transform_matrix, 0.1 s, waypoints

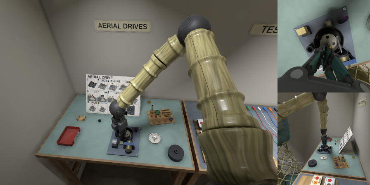R 617 -173 890, 0 0 -100, -94 -34 0, 7. Base. Head -28 39. Camera 126 -40 1634, 69 -36 -63, -46 -89 0
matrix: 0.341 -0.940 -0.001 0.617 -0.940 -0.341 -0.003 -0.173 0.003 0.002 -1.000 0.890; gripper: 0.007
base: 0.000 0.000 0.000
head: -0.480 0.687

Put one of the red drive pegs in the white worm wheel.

matrix: 0.341 -0.940 -0.002 0.618 -0.940 -0.341 -0.003 -0.173 0.002 0.003 -1.000 0.890; gripper: 0.017
base: 0.000 0.000 0.001
head: -0.473 0.686
